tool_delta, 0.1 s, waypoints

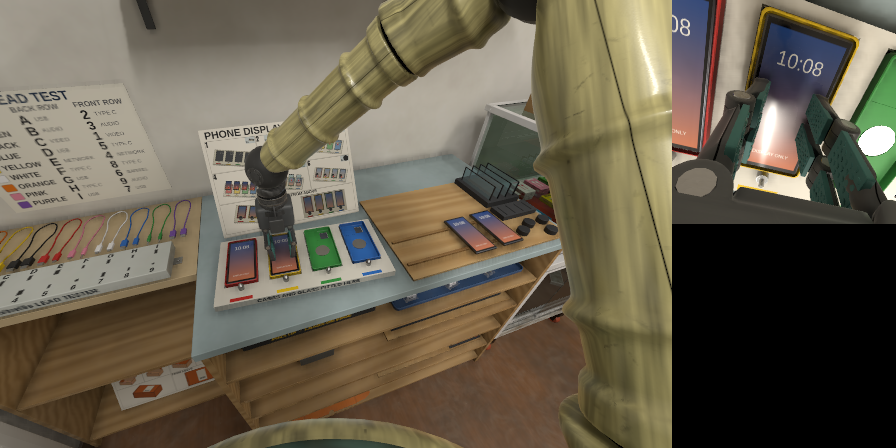R -141 497 492, 0 100 0, 97 0 24, 37. Base. Camera 1392, 0 65 76, 100 0 0

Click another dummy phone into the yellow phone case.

R500500512499500500500 B500500500
